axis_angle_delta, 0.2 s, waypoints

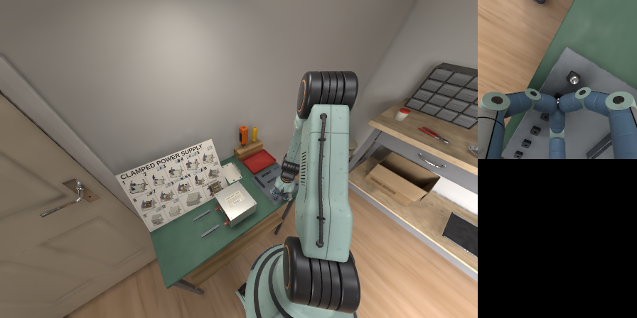R 269 -267 19, -1 0 -100, 100 0 -1, 3, tips 0 -9 132, 9 5 132, -8 4 132. Base. Camera 34 165 769, 56 -39 -73, -57 -82 0

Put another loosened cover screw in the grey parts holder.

position: 0.0 0.0 -0.2; gripper: 0.0; thumb: 0.0 0.5 -0.3; index: -0.9 -0.5 -0.8; middle: 0.6 -0.3 -0.5
base: 0.0 0.0 0.0
